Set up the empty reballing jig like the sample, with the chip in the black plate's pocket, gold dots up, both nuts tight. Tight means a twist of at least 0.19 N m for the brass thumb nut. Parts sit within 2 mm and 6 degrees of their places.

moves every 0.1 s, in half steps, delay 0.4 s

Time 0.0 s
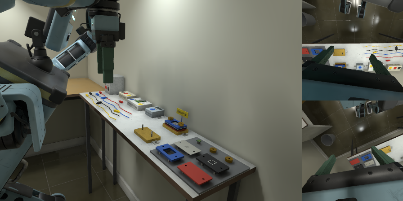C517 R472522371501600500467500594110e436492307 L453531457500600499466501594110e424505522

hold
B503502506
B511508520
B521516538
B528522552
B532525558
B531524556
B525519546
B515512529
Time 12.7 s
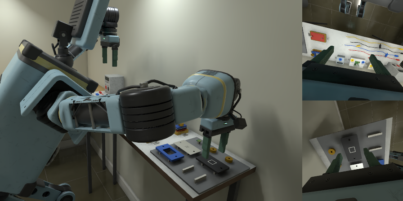C517 R554584397500600501416501446066e499532341 L451531495501600499445501584110e408505551

hold
R500506504500498500500
R500514507
R500524504500498500500
R499530502
R500526500
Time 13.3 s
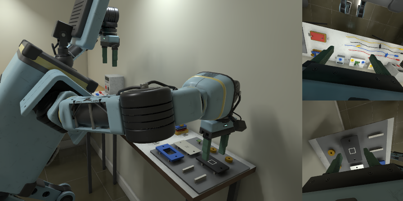C517 R554586397501600500416501446066e499532341 L451531495501600499445501584110e408505551

R500518500
hold
hold
R501500498500500500485
hold
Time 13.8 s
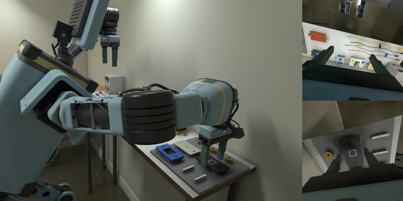C517 R554592398501600500417501445066e500534341 L451531495501600499445501584110e408505551

R500500500
hold
hold
R500500500500500500495
hold
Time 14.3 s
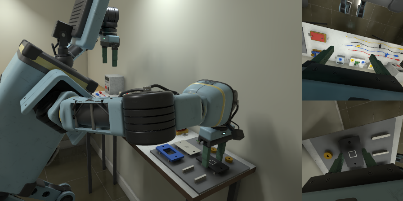C517 R554593398501600500417501445056e500534341 L451531495501600499445501584110e408505551

hold
R502486501
R498472503
R487462513
R470460528
R448472552
R430488569
R419498579e509486520
R414498583e512480529
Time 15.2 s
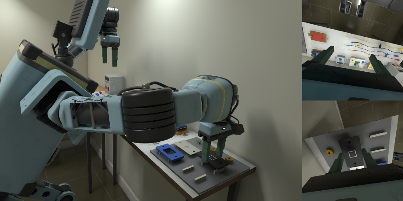C517 R553588399501600500417501445056e500532342 L451531495501600499445501584110e408505551

R414500583
R414498583
R413500585
R413498585
R415498586
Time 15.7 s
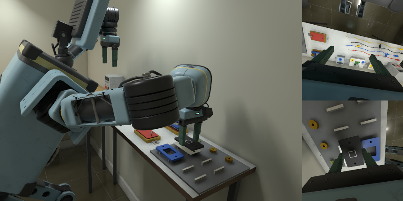C517 R535584417501600500417501445056e501527347 L451531495500600499445501584110e408505551

R417500582
R421502576e507470578
R432504566e506480570
R455506545e505492548
R478508524e507504523
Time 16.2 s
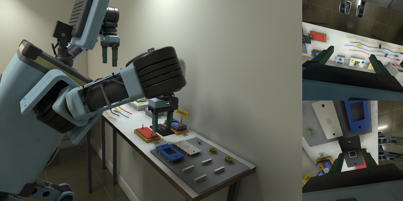C517 R512584439501600499417500445056e505515364 L451531495500600499445501584110e408505551

R492506509503500499500e506508506
hold
hold
hold
R506500494
